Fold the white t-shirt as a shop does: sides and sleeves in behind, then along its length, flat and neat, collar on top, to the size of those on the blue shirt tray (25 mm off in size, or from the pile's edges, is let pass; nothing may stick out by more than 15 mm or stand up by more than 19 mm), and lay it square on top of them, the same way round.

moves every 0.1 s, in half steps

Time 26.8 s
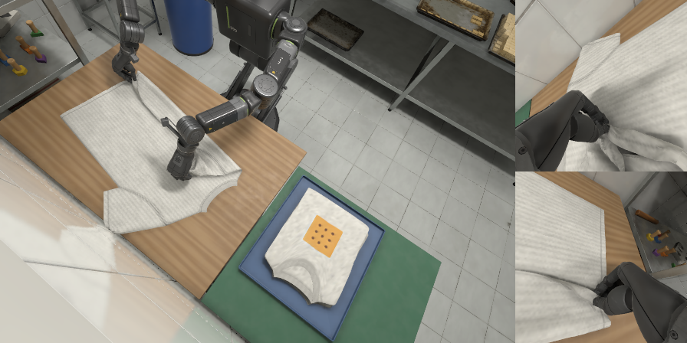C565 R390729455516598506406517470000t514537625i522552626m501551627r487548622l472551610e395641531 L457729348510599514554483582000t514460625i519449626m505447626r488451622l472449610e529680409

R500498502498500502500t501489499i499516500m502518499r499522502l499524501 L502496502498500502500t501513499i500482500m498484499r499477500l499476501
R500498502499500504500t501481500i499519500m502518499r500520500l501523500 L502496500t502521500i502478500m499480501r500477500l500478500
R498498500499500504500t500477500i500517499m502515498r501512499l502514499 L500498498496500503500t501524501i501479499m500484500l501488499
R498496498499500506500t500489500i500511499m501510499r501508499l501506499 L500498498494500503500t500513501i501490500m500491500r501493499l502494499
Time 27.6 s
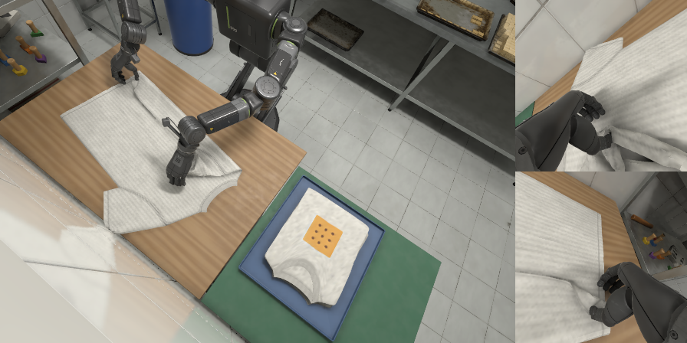C565 R388729455510599503405511470040t515519624i521574625m504574625r487574622l472576610e395641531 L455729346506599510555489583039t515480624i521426626m504426625r488425622l472423609e530681408

R491496497499500506500e491518504 L497498492494500503500
R491498497497500507500e492516501 L497498492494500503500
R489498498497498507500e496508501 L497498492493500505500
R489498496497496505500e498506498 L495496493491500506500
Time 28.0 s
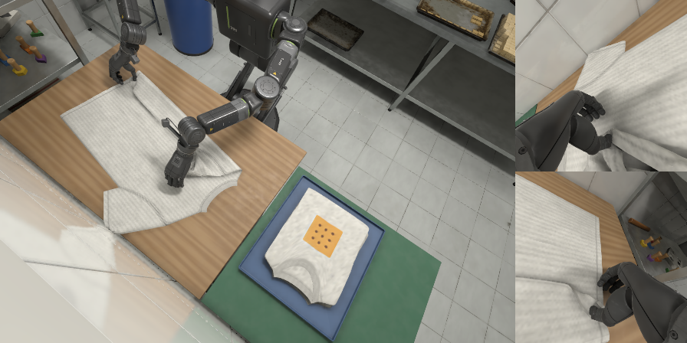C565 R385729454506600502405507469040t515519624i521574625m504574625r487575622l472576610e394644531 L454729344503600505555494583039t515480624i521426626m504426625r488425622l472423609e530682409

R487496494499496504500e498504500 L492496489489500508500
R487494494499496504500 L490494488489500508500
R483494495499496506500 L488494488489500508500
R483492493497494507500 L487492486489500506500
